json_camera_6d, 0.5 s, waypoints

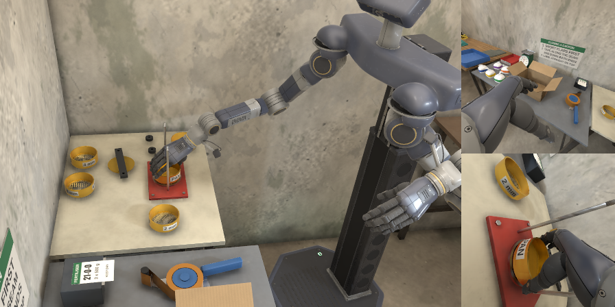R -234 61 1727, -46 59 66, -63 30 -71, 96, tips 14 -9 124, 21 104 124, 4 103 126, -13 103 121, -28 102 103. L 353 131 1136, -68 37 63, 51 -39 77, 96, tips 15 12 123, 21 -106 124, 4 -106 125, -13 -107 122, -28 -104 102. Base. Camera 1132, 7 -80 -59
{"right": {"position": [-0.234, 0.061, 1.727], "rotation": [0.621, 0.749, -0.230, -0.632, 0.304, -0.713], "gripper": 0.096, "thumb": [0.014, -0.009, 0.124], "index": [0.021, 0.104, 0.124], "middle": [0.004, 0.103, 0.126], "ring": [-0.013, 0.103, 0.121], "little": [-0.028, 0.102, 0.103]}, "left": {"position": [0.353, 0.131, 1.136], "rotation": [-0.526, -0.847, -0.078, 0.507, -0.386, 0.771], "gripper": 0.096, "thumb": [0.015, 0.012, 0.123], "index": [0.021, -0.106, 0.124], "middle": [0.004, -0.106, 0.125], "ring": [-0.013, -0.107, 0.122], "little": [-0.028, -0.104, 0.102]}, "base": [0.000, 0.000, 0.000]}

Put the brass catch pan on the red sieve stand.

{"right": {"position": [-0.234, 0.067, 1.731], "rotation": [0.621, 0.749, -0.229, -0.631, 0.305, -0.713], "gripper": 0.083, "thumb": [0.015, 0.007, 0.126], "index": [0.020, 0.091, 0.127], "middle": [0.004, 0.097, 0.126], "ring": [-0.013, 0.102, 0.121], "little": [-0.028, 0.102, 0.103]}, "left": {"position": [0.353, 0.131, 1.136], "rotation": [-0.527, -0.846, -0.077, 0.507, -0.386, 0.771], "gripper": 0.096, "thumb": [0.015, 0.012, 0.123], "index": [0.021, -0.106, 0.124], "middle": [0.004, -0.106, 0.125], "ring": [-0.013, -0.107, 0.122], "little": [-0.028, -0.104, 0.102]}, "base": [0.000, 0.000, 0.000]}
